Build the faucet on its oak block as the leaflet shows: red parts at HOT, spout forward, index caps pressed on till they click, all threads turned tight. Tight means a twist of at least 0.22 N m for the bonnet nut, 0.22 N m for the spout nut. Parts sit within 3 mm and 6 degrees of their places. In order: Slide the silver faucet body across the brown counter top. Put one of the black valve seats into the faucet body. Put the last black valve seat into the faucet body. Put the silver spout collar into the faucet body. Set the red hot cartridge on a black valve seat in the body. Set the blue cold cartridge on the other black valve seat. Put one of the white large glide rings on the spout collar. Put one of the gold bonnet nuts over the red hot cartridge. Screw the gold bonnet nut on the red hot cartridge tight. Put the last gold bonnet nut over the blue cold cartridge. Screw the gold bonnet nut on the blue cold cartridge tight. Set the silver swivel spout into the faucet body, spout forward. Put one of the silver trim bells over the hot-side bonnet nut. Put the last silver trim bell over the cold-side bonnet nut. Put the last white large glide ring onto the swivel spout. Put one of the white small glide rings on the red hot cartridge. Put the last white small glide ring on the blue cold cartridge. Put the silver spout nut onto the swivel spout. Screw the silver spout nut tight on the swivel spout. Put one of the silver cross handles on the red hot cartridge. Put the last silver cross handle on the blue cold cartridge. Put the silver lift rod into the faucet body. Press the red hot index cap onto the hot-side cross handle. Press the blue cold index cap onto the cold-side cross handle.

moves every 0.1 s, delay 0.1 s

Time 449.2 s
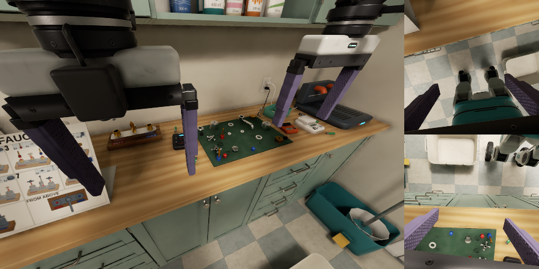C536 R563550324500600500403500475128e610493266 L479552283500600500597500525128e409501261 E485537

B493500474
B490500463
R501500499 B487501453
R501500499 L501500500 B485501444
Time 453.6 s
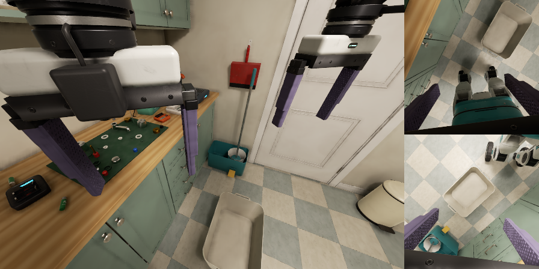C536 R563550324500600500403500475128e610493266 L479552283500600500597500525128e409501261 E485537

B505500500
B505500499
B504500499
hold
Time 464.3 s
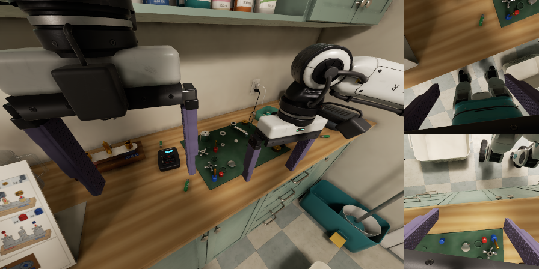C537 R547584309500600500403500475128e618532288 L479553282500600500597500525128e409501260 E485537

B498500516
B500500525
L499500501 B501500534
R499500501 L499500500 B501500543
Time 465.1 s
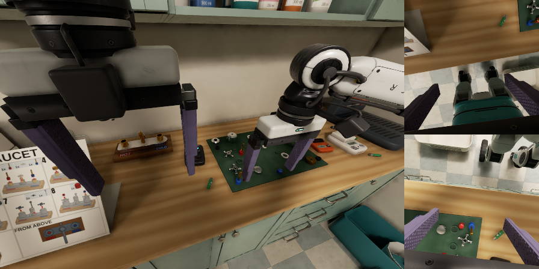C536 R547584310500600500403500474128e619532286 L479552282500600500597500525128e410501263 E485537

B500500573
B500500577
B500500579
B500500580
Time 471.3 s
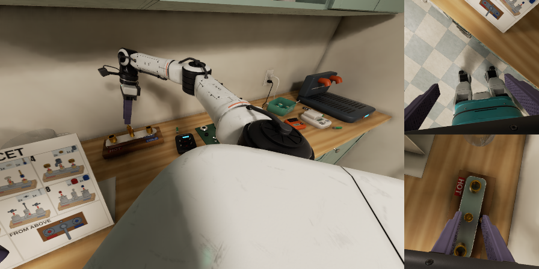C539 R412594382470594483450500586040e497538356 L443551240500600500532500595128e423500169 E429539

R501516494500500499500
R500521496
R500525498
R500526500
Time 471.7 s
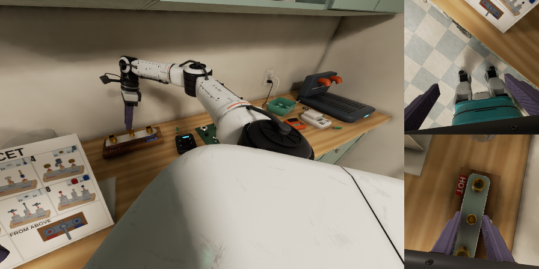C539 R412603380471594483450500586040e498541356 L443551240500600500532500595128e423500169 E429539

R500525500
R500521500
R500516500
R500508500
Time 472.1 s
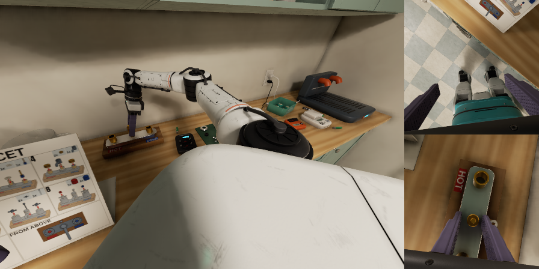C539 R412612380471594483450501586040e498544356 L443551240500600500532500595128e423500169 E429539

R500502500
hold
R500500500500500500460
hold
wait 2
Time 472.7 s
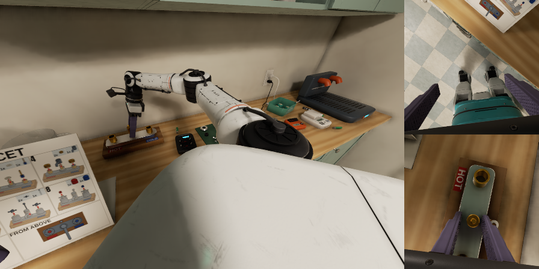C539 R412613380471594483450500586040e498545356 L443551240500600500532500595128e423500169 E429539

hold
hold
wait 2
R506500494
R511500489
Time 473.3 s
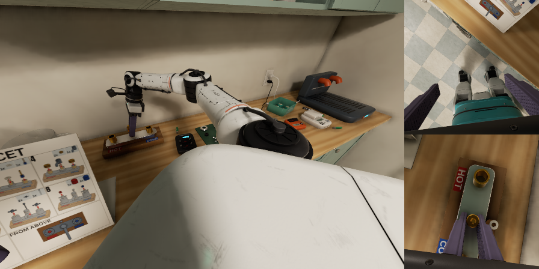C539 R412613381471594483450500586020e498545356 L443551240500600500532500595128e423500169 E429539

R518500482
R525501477
R524501477
R522500479
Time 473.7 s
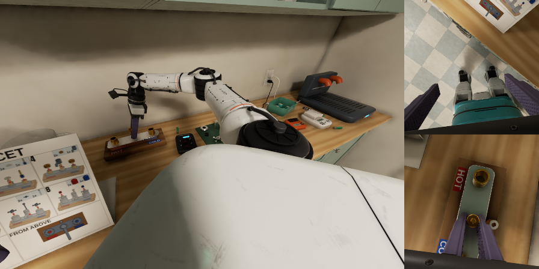C539 R418613375470594483451500587020e507544359 L443551240500600500532500595128e423500169 E429539

R521500479
R519500481
R516500484500498499500
R512500488
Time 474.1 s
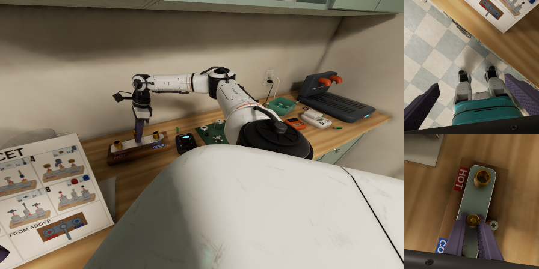C539 R425613368470594483451500587020e518544361 L443551240500600500532500595128e423500169 E429539

R508500492
hold
hold
R504500495500499499520
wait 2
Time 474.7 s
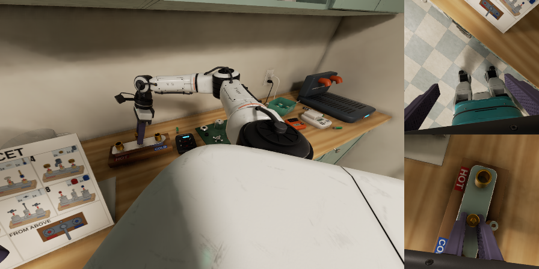C539 R427613366470594483450500587020e520544361 L443551240500600500532500595128e423500169 E429539

hold
hold
hold
R499498501
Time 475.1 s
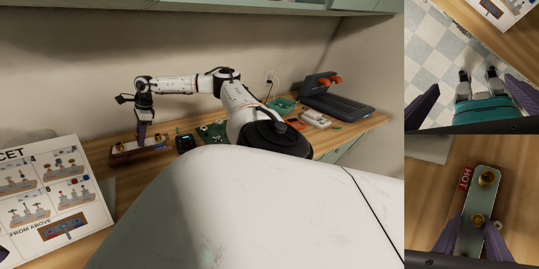C539 R428613365471594482450500586040e520544361 L443551240500600500532500595128e423500169 E429539

R499488501
R499475500
R500466500
R501461500
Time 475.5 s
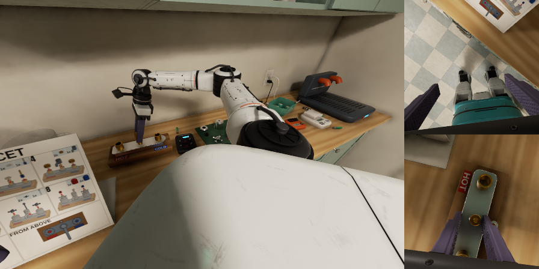C539 R428606366471594483450500586040e521543361 L443551240500600500532500595128e423500169 E429539

R505458502500502499500e502487499
R511458504500505498496
R527466510500511497500
R543478516499517495500
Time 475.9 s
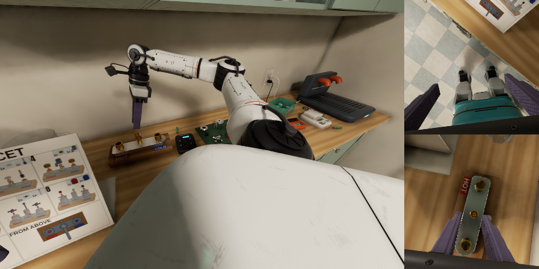C539 R432588367471595484455501589040e522538361 L443551240500600500532500595128e423500169 E429539

R553491520499522494500
R557501521499524494500
R559505521499525494500
R560504520499525495500
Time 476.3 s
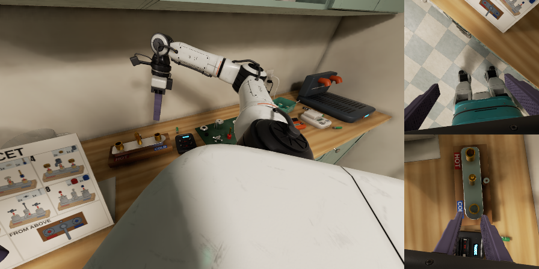C539 R458585377476597494492505600036e543542359 L443551240500600500532500595128e423500169 E429539

R560504519500525495500
R559504519500525495500
R559504519501525496500e535517483
R560503519501525497500
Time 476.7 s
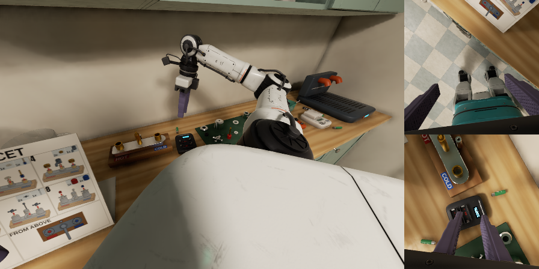C539 R485587385480598503531504595036e560549353 L443551240500600500532500595128e423500169 E429539

R560503518501525498500
R560504518501526498500e534501477
R559503517502526499500e538487472
R560502518502525499500e534486472
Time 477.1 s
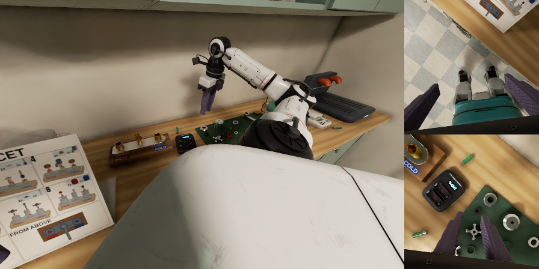C539 R511588393485598512565501576036e576550342 L443552240500600500532500595128e423500169 E429539

R560501518503525500500e526496475
R559501518503525501500e522504475
R556503517503523501500e517505479
R550505515503521501500e515504480
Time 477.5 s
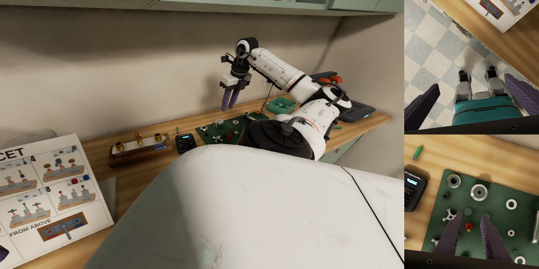C539 R534589400488597519587500550036e584551333 L443552240500600500532500595128e423500169 E429539

R536509510502515500500e509506487
R520512506502508500500e505505492
R508509503501504500500
hold
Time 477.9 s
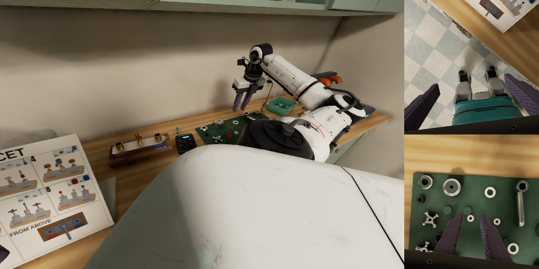C539 R548593404492597524595500532036e589553326 L443552240500600500532500595128e423500169 E429539

hold
hold
hold
R491506498499500499500
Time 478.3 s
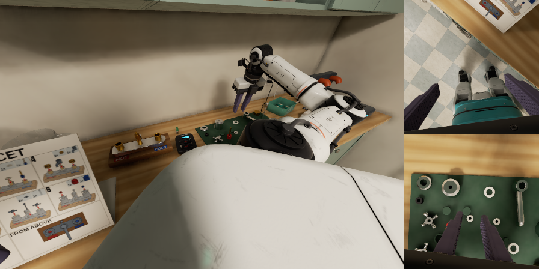C539 R548593404492597524595500532036e589553326 L443552240500600500532500595128e423500169 E429539

R482512496497500499500
R472517495495499498500
R464521493494499498500
R458524491493500498500e482499522
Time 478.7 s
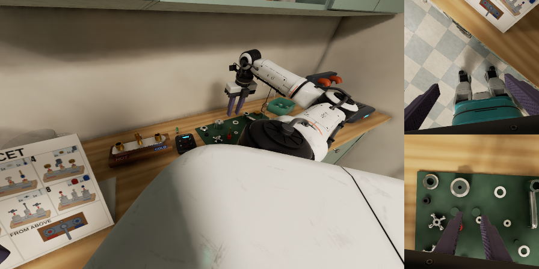C539 R538599402494598519595500533036e587552330 L443552240500600500532500595128e423500169 E429539

R457526491493500498500e479499524
R456526491492500498500e474498526
R457526491492500497500
R461525492494500498500
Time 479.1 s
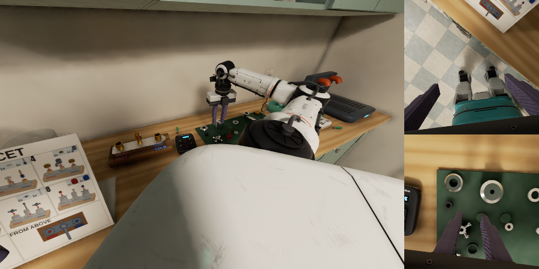C539 R517612398498600506595500532036e573550344 L443552240500600500532500595128e423500169 E429539

R468524493495500499500
R479519495497500500500
R490516498498500500500
R496509499
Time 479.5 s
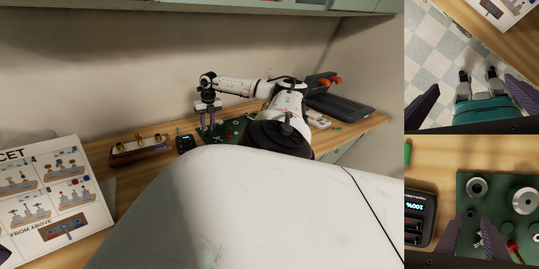C539 R507621395500600500595500532036e566548349 L443552240500600500532500595128e423500169 E429539

hold
hold
hold
R501505501
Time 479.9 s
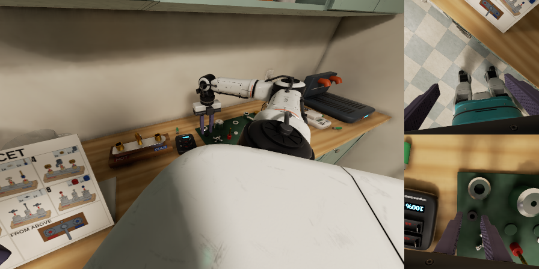C539 R507622395500600500595500532036e566548349 L443552240500600500532500595128e423500169 E429539

R501511501501500500500
R501512500
R501509500
hold
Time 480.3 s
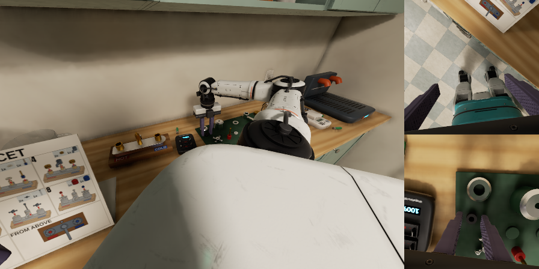C539 R507626396500600501595500532036e566548349 L443552240500600500532500595128e423500169 E429539

R500501500
R500500500500500500464
hold
hold
hold
